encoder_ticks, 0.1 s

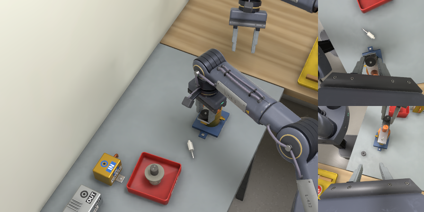R joints 54 28 37 62 -7 102 62, 432 -424 170, -7 53 -85, 99 14 1, 50. L joints -57 70 -41 41 22 89 -87, 493 -183 114, 0 0 -100, 87 -50 0, 39. Torso joints 441. Camera 348 628 1291, 20 -55 -81, -95 -30 -3
2660,2369,2468,2758,1973,3207,2754,50,1395,2842,1584,2513,2297,3061,1062,39,441

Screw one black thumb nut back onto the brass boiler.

2627,2354,2467,2771,1895,3198,2702,50,1379,2857,1519,2512,2356,3071,1371,39,441
